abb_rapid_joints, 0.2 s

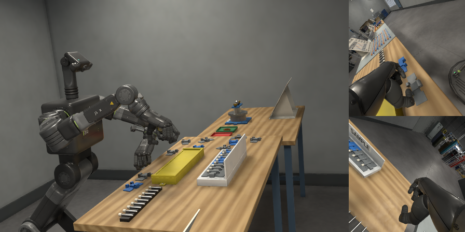R joints 94 55 -65 71 79 -78 4, 601 -400 231, 0 0 -100, 99 17 0, 21, tips 17 22 106, 17 73 107, 6 44 74, -10 40 66, -21 39 59. L joints 68 14 -70 96 82 -72 -24, 379 -100 40, -1 0 -100, 16 99 0, 19, tips 16 -23 106, 17 -70 107, 6 -43 73, -10 -40 65, -21 -39 59. Torso joints 292. Base. Camera 1076 -1671 580, -31 93 -18, 95 30 -11
T_ROB_R: MoveAbsJ [93.6,54.6,-65.1,70.5,78.7,-77.7,4.1], vmax, fine, tool0;
T_ROB_R: g_MoveTo 21.3;
T_ROB_R: Set_thumb [16.8,21.8,106.1];
T_ROB_R: Set_index [16.7,72.6,107.3];
T_ROB_R: Set_middle [6.0,43.6,74.1];
T_ROB_R: Set_ring [-9.7,40.0,66.0];
T_ROB_R: Set_little [-21.4,39.5,59.4];
T_ROB_L: MoveAbsJ [67.7,13.6,-69.8,96.4,82.0,-71.5,-24.2], vmax, fine, tool0;
T_ROB_L: g_MoveTo 19.0;
T_ROB_L: Set_thumb [16.3,-22.6,106.0];
T_ROB_L: Set_index [17.0,-70.0,106.7];
T_ROB_L: Set_middle [6.1,-43.3,73.2];
T_ROB_L: Set_ring [-10.1,-40.3,65.3];
T_ROB_L: Set_little [-21.2,-39.3,58.8];
Set_torso [292.0];
Set_base [0.0,0.0,0.0];

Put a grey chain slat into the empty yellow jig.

T_ROB_R: g_MoveTo 21.7;
T_ROB_R: Set_thumb [16.9,21.4,106.3];
T_ROB_R: Set_index [16.8,73.0,107.1];
T_ROB_R: Set_middle [6.0,44.3,74.1];
T_ROB_R: Set_ring [-9.7,40.0,66.6];
T_ROB_R: Set_little [-21.2,39.6,59.4];
T_ROB_L: MoveAbsJ [67.7,13.6,-69.8,96.5,81.9,-71.5,-24.0], vmax, fine, tool0;
T_ROB_L: g_MoveTo 21.7;
T_ROB_L: Set_thumb [16.4,-21.0,105.9];
T_ROB_L: Set_index [16.0,-72.2,107.4];
T_ROB_L: Set_middle [6.1,-43.3,74.3];
T_ROB_L: Set_ring [-9.9,-40.3,66.1];
T_ROB_L: Set_little [-21.1,-39.3,59.9];
